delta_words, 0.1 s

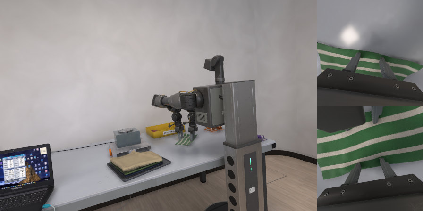R 251 531 1640, -11 99 5, 44 0 90, 56. L 156 530 1687, 10 99 -5, 44 0 90, 56. Base. Camera 545, -1 12 99, 99 11 0

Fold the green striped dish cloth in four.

R down 2 tipaway 0 L down 3 near 1 tipaway 0 B500500500
